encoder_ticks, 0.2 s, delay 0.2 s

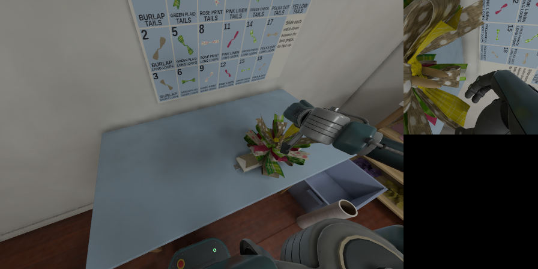R joints 85 109 -89 136 29 -68 17, 382 -502 1041, 9 -78 -62, 99 11 0, 48, tips 15 14 125, 24 76 126, 7 77 126, -10 42 57, -22 41 52. Torso joints 689. Base. Head -17 49. Camera 125 -29 1408, 63 -19 -75, -30 -96 0
3018,3290,1032,3594,2375,1276,2238,48,15,14,125,24,76,126,7,77,126,-10,42,57,-22,41,52,689,0,0,2048,1852,2602

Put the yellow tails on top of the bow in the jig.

3049,3286,1164,3588,2517,1210,2133,96,15,-11,123,23,103,126,7,104,125,-10,40,64,-22,40,57,689,0,0,2048,1852,2602
